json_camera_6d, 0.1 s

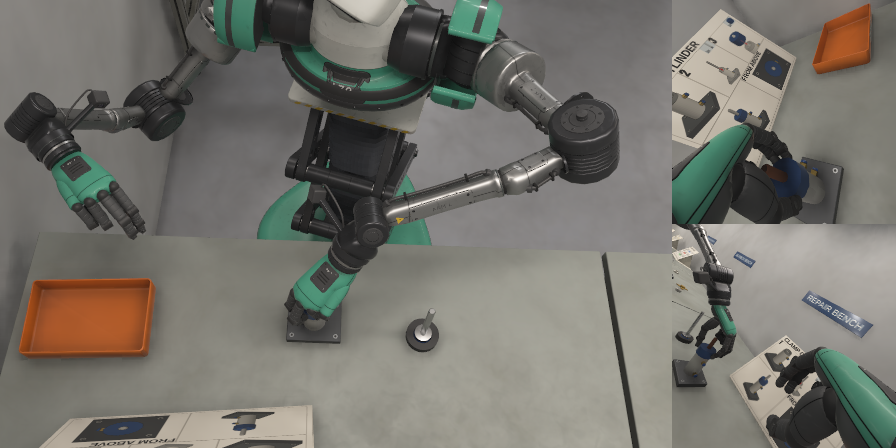R -330 1 1035, 38 75 53, 57 26 -78, 34, tips 15 23 124, 23 71 125, 7 72 125, -10 40 66, -22 39 60. L -40 135 1120, -3 44 90, 74 -60 32, 40, tips 14 -19 124, 24 -73 125, 5 -75 125, -10 -42 57, -22 -41 52. Base. Camera 1163, 1 -46 -89
{"right": {"position": [-0.330, 0.001, 1.035], "rotation": [0.729, -0.601, 0.329, 0.570, 0.264, -0.778], "gripper": 0.034, "thumb": [0.015, 0.023, 0.124], "index": [0.023, 0.071, 0.125], "middle": [0.007, 0.072, 0.125], "ring": [-0.010, 0.040, 0.066], "little": [-0.022, 0.039, 0.060]}, "left": {"position": [-0.040, 0.135, 1.120], "rotation": [-0.675, -0.671, 0.307, 0.738, -0.597, 0.315], "gripper": 0.040, "thumb": [0.014, -0.019, 0.124], "index": [0.024, -0.073, 0.125], "middle": [0.005, -0.075, 0.125], "ring": [-0.010, -0.042, 0.057], "little": [-0.022, -0.041, 0.052]}, "base": [0.000, 0.000, 0.000]}

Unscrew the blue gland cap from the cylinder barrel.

{"right": {"position": [-0.330, 0.000, 1.035], "rotation": [0.729, -0.600, 0.331, 0.570, 0.263, -0.778], "gripper": 0.034, "thumb": [0.015, 0.023, 0.124], "index": [0.023, 0.071, 0.125], "middle": [0.007, 0.071, 0.125], "ring": [-0.010, 0.041, 0.066], "little": [-0.021, 0.039, 0.059]}, "left": {"position": [-0.041, 0.133, 1.121], "rotation": [-0.923, -0.355, 0.152, 0.385, -0.824, 0.415], "gripper": 0.026, "thumb": [0.021, -0.064, 0.106], "index": [0.022, -0.050, 0.119], "middle": [0.005, -0.050, 0.116], "ring": [-0.010, -0.042, 0.057], "little": [-0.021, -0.041, 0.051]}, "base": [0.000, 0.000, 0.000]}
